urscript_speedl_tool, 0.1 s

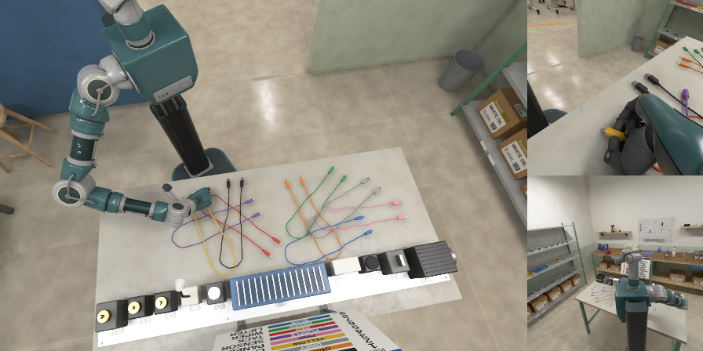R -267 1146 387, -21 92 34, 85 0 53, 1, tips 18 34 106, 19 57 107, 6 44 70, -10 40 62, -21 40 55. Base. Camera 1142, 1 92 39, 100 -1 0

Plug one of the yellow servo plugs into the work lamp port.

speedl(in_tool([0.000, 0.000, 0.000, 0.00, 0.00, 0.00]), a=5)
rq_move(255)
set_thumb([0.000, 0.000, 0.000])
set_index([0.000, 0.000, 0.000])
set_middle([0.000, 0.001, -0.019])
set_ring([0.001, 0.000, -0.018])
set_little([-0.004, -0.002, -0.016])
set_base([0.000, 0.000, 0.00])
